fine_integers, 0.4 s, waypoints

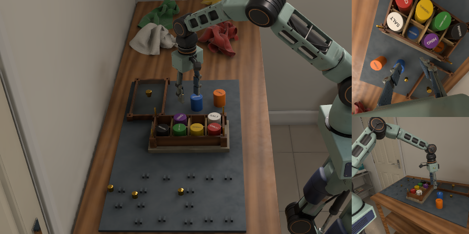R 515 -306 122, 2 -3 -100, 81 59 0, 60. Base. Camera 547 1333 1261, 1 -80 -60, -100 4 -7
51543,-30592,12236,14150,27668,-328,6005,0,0,0

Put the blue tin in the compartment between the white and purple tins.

48841,-36304,10253,13564,28355,-4,6005,-13,4,0
